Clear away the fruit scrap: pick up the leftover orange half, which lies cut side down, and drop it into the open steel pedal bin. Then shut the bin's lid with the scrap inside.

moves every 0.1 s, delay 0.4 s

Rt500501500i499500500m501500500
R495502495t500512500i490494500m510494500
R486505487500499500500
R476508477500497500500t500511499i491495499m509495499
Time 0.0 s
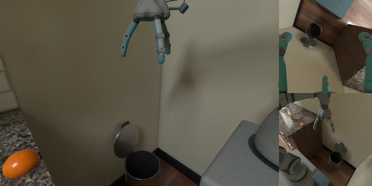C523 R510521390500600500428500430184t500394679i591553679m409553679e593440323

R467511469500496500500t500507499i491495499m509495499
R462513465500497500500t500506500i491495500m510495500
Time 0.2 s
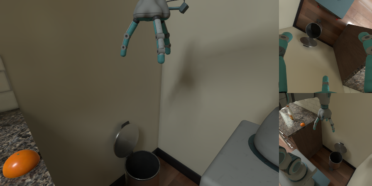C523 R509522389500600500428500430184t500397679i589551679m411551679e593440324

R462513464499497501500t500506500i490494500m510494500
R461513464499496501500t500506500i489494500m511494500
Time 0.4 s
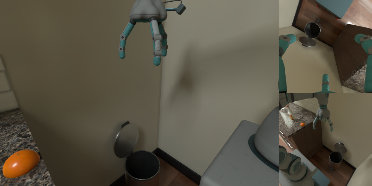C523 R504523385500600500430500429167t500406679i581547679m419547679e592440324

R461513463500496501500t500507500i490494500m510494500
R461514463499496501500t500507500i490494500m510494500
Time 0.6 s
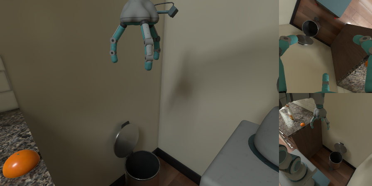C523 R496526377501600501432501427156t500411679i575544679m425544679e588440325

R461513464499496501500t500508500i490494500m510494500
R461513464499496501500t500509500i490494500m510494500
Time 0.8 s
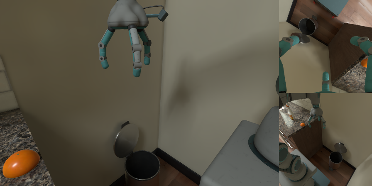C523 R490528371501600500433501426147t500413679i571541679m429541679e586441325

R461513463499496501500t500509500i490494500m510494500
R461514464499497501500t500509500i496497500m504497500
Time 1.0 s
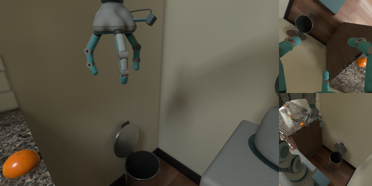C523 R479532360501600500436501423132t500419679i564537679m437537679e578442326

R461515464500497501500t500509500i496498500m504497500
R461515464500496501500t500511500i497499500
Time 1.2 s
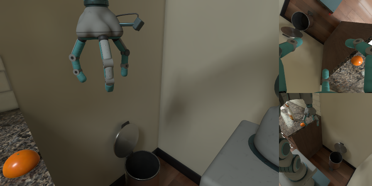C523 R471535352501600500438501421119t500424679i558533679m443533679e572443325

R461516464499496501500t500502500i495498500m505498500
R461516465499496501500t500511499i483490497m517490497
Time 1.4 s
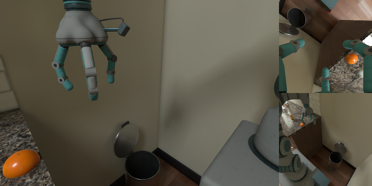C523 R462538344501600500440501420108t500430679i553530679m448530679e564446324

R462516465499497501500t500503500i496498500m504498500
R468514470499497502500t500514498i488493497m512493497
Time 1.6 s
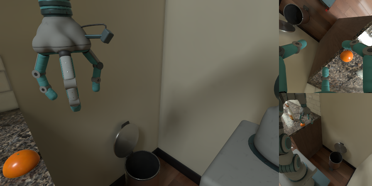C523 R456541338501600501442501418104t500434679i552530679m448530679e561447323

R475512477t500500501i509505501m491505501
R484507486499499501500
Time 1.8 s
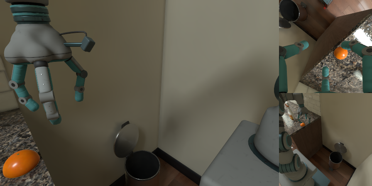C523 R445545328501600501445501416094t500438679i547528679m453527679e549453319

R493503495t500495501
R498499499
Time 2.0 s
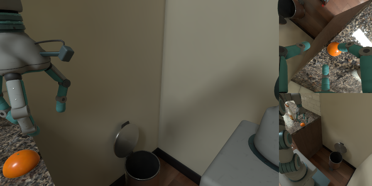C523 R438549321501600500447501415083t500444678i542525678m458524678e543457316

hold
Rt500501500i499499500m501500500
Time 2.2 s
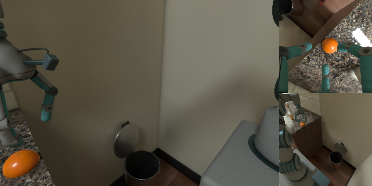C523 R435551317501600500448501415088t500445679i546527678m454526678e539460315

R499505499t500503500i496498500m504498500
R497513495t500512498i485491497m515492497
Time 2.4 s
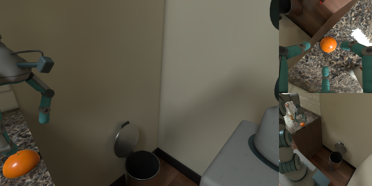C523 R434551317501600500448500415094t500443679i549529678m451528678e539460315

R497520493t500505499i494497499m506497499
R497523494t500514497i484491496m516491496
R498524497t500496501i506503502m494503502
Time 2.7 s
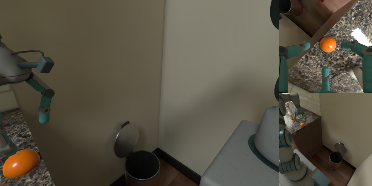C523 R434551317500600500448500415094t500443679i549529679m451528679e539460315

R499522499
R500519500
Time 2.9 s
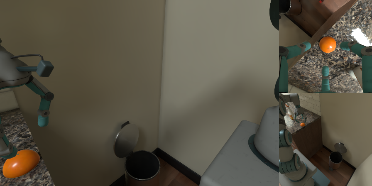C523 R433555315500600500448500415079t500449678i542524677m458524677e537462314

R500516500
R500510500
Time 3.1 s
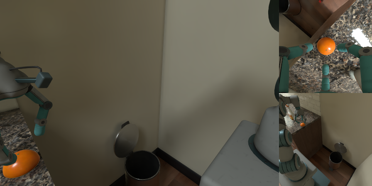C523 R433560314501600500448500415068t500454677i537522676m463522676e536463313

R500504500
hold
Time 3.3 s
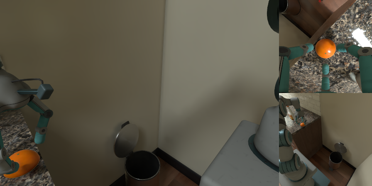C523 R432564314501600500448500415077t500450678i542524678m458524678e535464313

hold
hold
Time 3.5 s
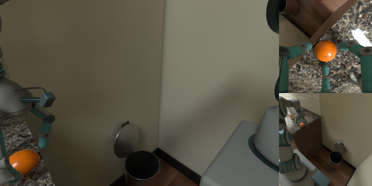C523 R432567314501600500448500415085t500447679i545526679m455526679e534465313

hold
Rt500505500i496498500m504498500
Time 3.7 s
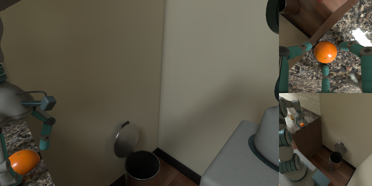C523 R432568314500600500448500415086t500447679i546526679m454526679e534465313

hold
Ri496498500m504497500
Rt500505500i496498500m504497500
Ri496498500m504498500
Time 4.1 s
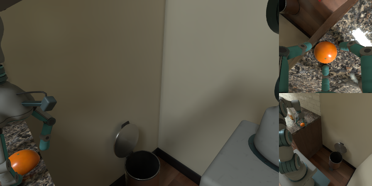C523 R432568314500600500448500415085t500448679i545526679m455526679e534465313

Rt500504500i496498500m504498500
Rt500504500i496498500m504498500
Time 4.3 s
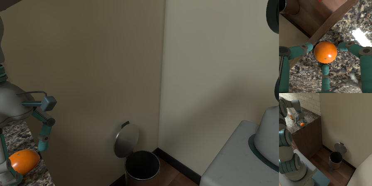C523 R432568314500600500448500415078t500451679i543525679m457525679e534465313

Rt500504500i496497500m504498500
Rt500504500i496497500m504498500
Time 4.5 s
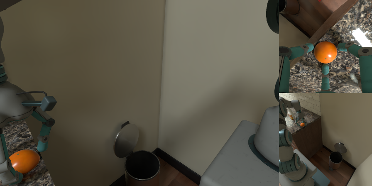C523 R432568314500600500448500415072t500454679i540523679m460523679e534465313

Rt500504500i496497500m504498500
Rt500499500i496498500m504498500
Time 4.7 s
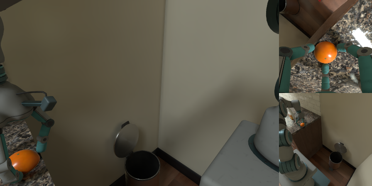C523 R432568314500600500448500415069t500456679i538522679m462522679e534465313

Rt500499500i500501500m504498500
Rt500501499i498499499m501499499
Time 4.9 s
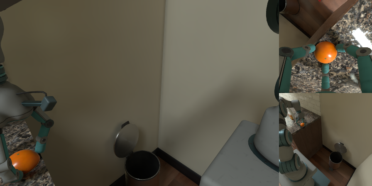C523 R432568314500600500448500415064t500458679i536521679m464521679e534465313

Rt500508498i491495497m508495497
Rt500513496i484491494m514492494
Rt500516495i481489492m518490492
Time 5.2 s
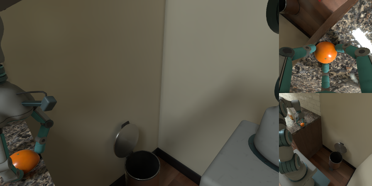C523 R432568314500600500448500415060t500458679i535520679m467519679e534465313

R500497500t500514495
R500490500
R500480500i482490492
R501472502
R502469504
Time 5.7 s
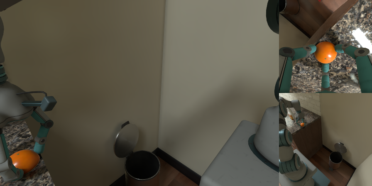C523 R432568314500600500448500415056t500461678i533519679m468518678e534465313

R503470506
R504475506
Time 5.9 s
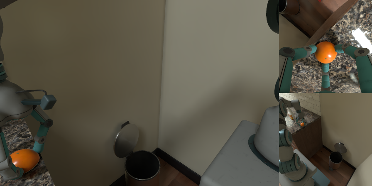C523 R432567314500600500448500415055t500462678i533519679m469518678e535464313

R503487504
hold
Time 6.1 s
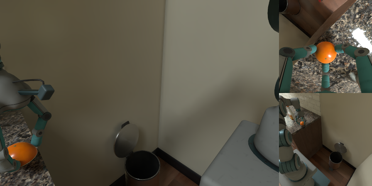C523 R433559315500600500448500415055t500462678i533519678m469518678e537462314

R500500500
R500499500
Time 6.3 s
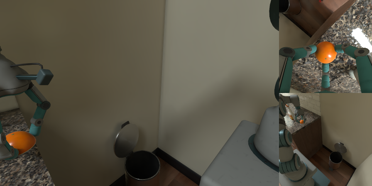C523 R433553316500600500448499415055t500462678i533519678m469518678e539460315

hold
hold
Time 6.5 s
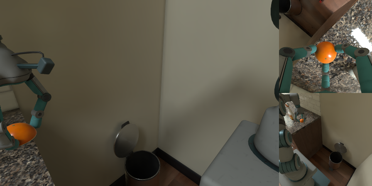C523 R434551317500600500448500415055t500462678i533519678m469518678e539460315

R505499507500501500500
R513499519500503500500i481491492
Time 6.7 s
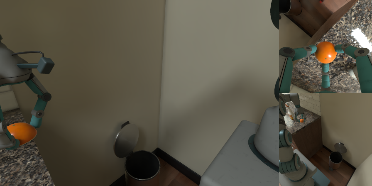C523 R434551317500600500448500415055t500462678i533519678m469518678e539460315

R522499530500506500500
R528500539500508500500
R531499543501508500500
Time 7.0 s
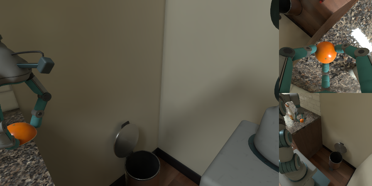C523 R434551317500600500448500415055t500462678i533519678m469518678e539460315

R532498545501509500500
R533499545500509499500
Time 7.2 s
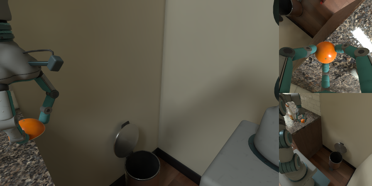C523 R438551322500600500445500416055t500462678i533519678m468518678e541458316

R532499544500509499500
R532499544501509499500
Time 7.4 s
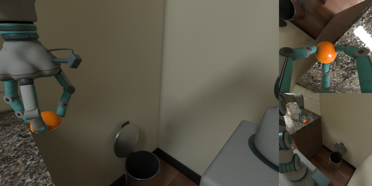C523 R444551332500600499440499420055t500462678i533519678m468518678e546455319

R532499545501509500500
R532499545501509500500
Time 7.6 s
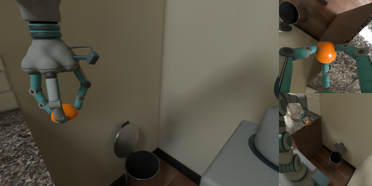C523 R453551344500600499433499426055t500462678i533519678m468518678e554451324

R532498544501509499500
R532499544501508499500
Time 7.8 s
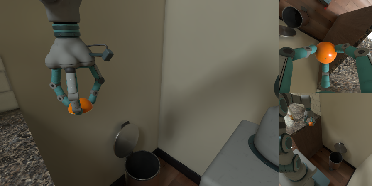C523 R460551354500600499428499430055t500462678i533519678m468518678e559449327

R532499544500508499500
R532499544500509499500
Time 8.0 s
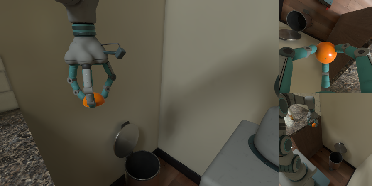C523 R465551361499600499425499434055t500462678i533519678m468518678e561448328

R532499544501509499500
R532499545501509499500
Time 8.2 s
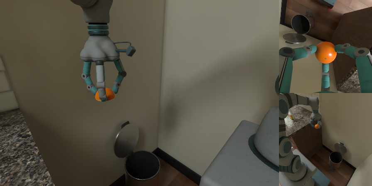C523 R472550371499600500420499439055t500462678i533519678m468518678e565447330

R532499545501509499500m517492493
R532499544501509500500
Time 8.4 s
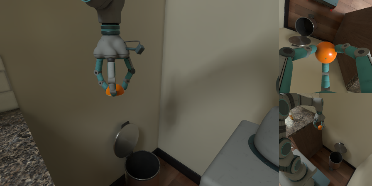C523 R481550384500600499416499446055t500462678i533519678m468518678e569446333

R531499544501509500500
R531502544501509499500
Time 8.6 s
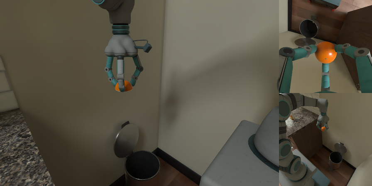C523 R488550394500600499412499452055t500462678i533519678m468518678e571445335

R531507544501508499500
R529517540501507500500
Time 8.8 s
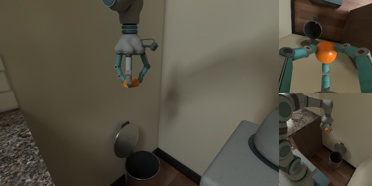C523 R495550403499600499409499458055t500462678i533519678m469518678e572445337

R524530533502507501500
R517541523503505501500
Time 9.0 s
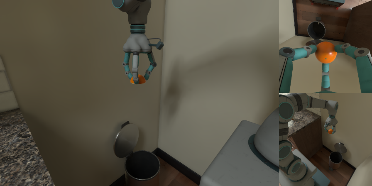C523 R502550413499600499406499465055t500462678i533519678m469519678e572446340

R510549513503503501500
R504554506503501502500
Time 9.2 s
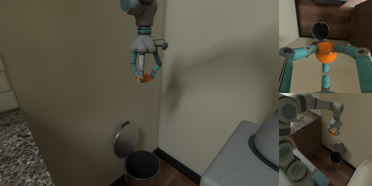C523 R508554423499600499405499470055t500462678i533519678m469519678e571447344

R501555501504500503500
R500555499504500503500
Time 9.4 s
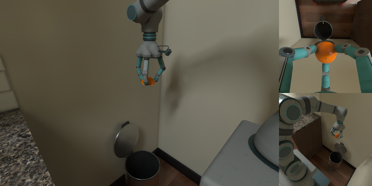C523 R512562428498600501403498474055t500462678i533519678m469519678e570449347

R499555498505500504500
R500555498507500506500
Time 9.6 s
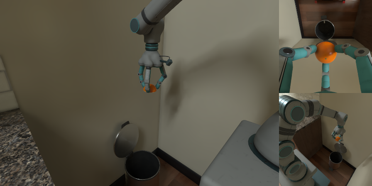C523 R513571430497600502403498475055t500462678i533519678m469519678e569450349

R500555497510500509500
R500555497511500511500
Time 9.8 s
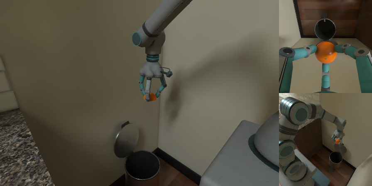C523 R513586430495600505403496475055t500462678i533519678m469519678e565454353

R500555497512500512500e486518514
R501555497512500512500
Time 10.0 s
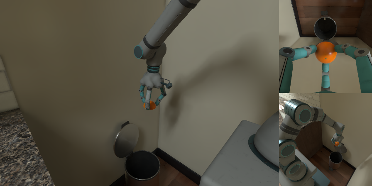C523 R513599430491599509403494475055t500462678i533519678m469519678e562458356

R501556497512500511500
R501555497512500511500
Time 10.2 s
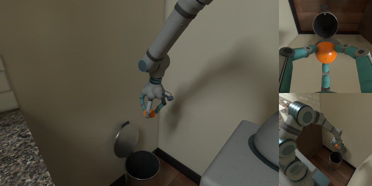C523 R513608430486598515404490474055t500462678i533519678m469519678e561459357

R500555497512500511500i481492492
R499555498511499511500
